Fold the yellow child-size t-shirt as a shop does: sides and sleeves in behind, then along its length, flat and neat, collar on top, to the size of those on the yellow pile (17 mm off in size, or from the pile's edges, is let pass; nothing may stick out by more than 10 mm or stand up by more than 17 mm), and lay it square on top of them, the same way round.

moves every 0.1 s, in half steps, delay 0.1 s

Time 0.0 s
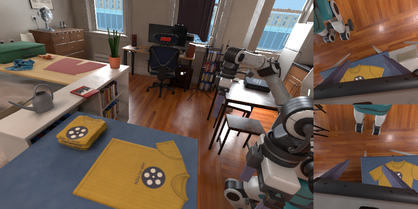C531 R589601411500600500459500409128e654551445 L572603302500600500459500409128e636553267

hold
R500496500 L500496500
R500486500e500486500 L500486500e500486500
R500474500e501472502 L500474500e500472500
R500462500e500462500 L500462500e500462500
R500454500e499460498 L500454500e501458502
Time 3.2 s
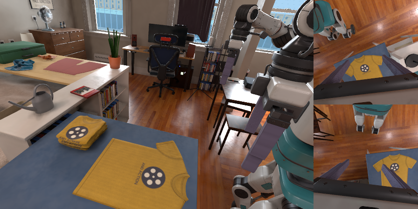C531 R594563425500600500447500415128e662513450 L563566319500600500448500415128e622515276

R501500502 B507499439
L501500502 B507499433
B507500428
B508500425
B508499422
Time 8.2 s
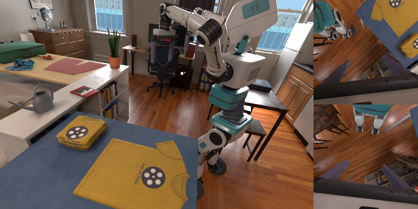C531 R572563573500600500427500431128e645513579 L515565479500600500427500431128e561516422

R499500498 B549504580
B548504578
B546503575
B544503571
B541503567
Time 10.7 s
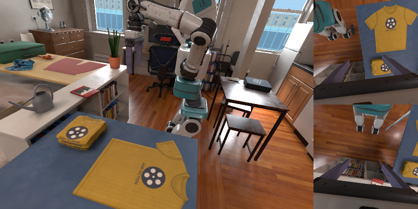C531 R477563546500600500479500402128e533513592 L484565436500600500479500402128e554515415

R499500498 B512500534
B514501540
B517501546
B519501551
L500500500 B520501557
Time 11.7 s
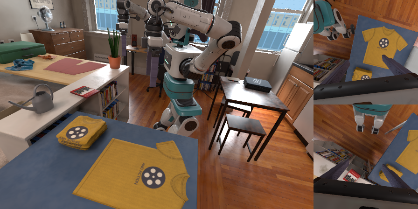C531 R457563500500600500521500402128e489514565 L508565402500600500521500402128e581516412

L502500499 B528502579
L502500499 B528502581
B529502582
B529502582
B529503583
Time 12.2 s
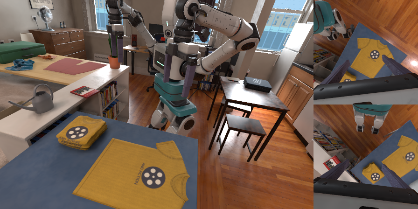C531 R455563462500600500550500414128e466514534 L535565386500600500550500414128e601516418

B529503583
B529502582
B528502580
B527502578
B527502575
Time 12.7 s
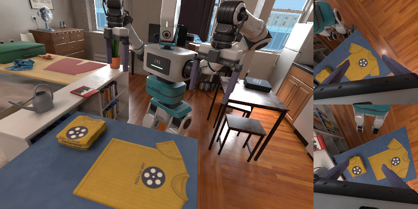C531 R466563426500600500574500433128e454514498 L565565378500600500575500433128e618516428

B526501573
B524501569
B523502565
B522502560
B520501556
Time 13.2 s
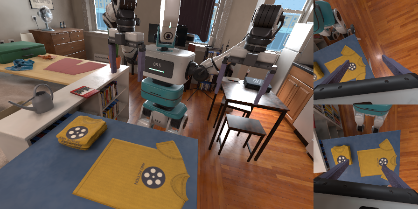C531 R482563399500600500589500455128e452514466 L591565378500600500589500455128e628516441

B517500551
L498498501 B515500545
B514501538
R498500501 B512501532
B509500526
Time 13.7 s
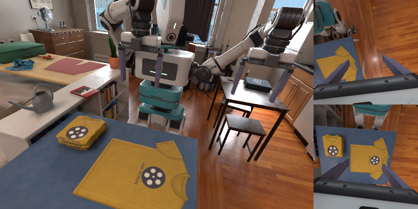C531 R496563385500600500595500470128e455513446 L606565382500600500595500470128e633515450

B507500520
B504500513
L497500499 B502500506
hold
R498500501
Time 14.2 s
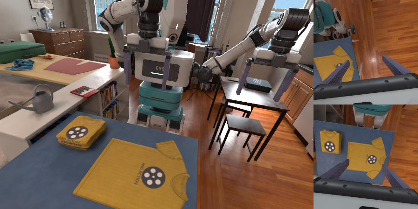C531 R500563382500600500597500474128e456513441 L610565384500600500597500474128e634515453

L500500500
hold
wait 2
R497500499500498500460
R495502497500496500460
R490504495500494500460
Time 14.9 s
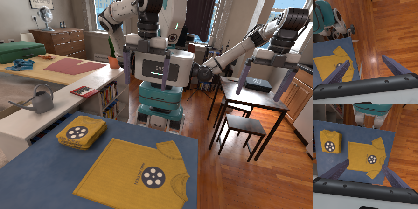C531 R499563382500600500597500475128e456514441 L610565384500600500597500474128e634515453

R484506491500490500460
R479508488500486500460
R474508486500484500460
R469512483500480500460
R464516480500476500460
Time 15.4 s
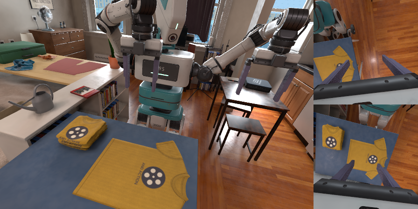C531 R494565379500600500599500487078e452516439 L610565384500600500597500474128e634515453

R461520477500472500479
R456524477500470500500
R454528475498468501500e472516492
R453532474498466501500e477516493
R456534475500466500500
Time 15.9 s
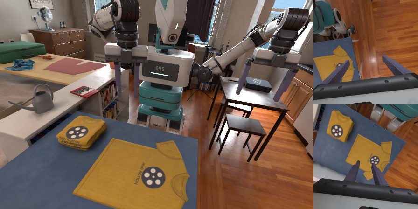C531 R482572373500600500599500516046e445521436 L610565384500600500597500474128e634515453

R456538475500466500500
R458540476500464500500
R459540478501464502500
R461542477499466503500
R463544479498466501500
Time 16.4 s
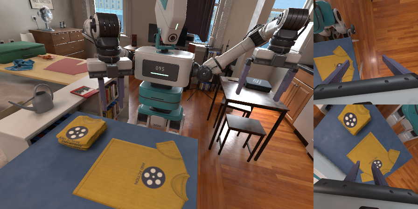C531 R470583366500600501588500548046e438529433 L610565384500600500597500474128e634515453

R463546479500464500500e482524491
R466548480500464500500e485522492
R468550479498466501500
R468550481498466501500
R469550483500466500500
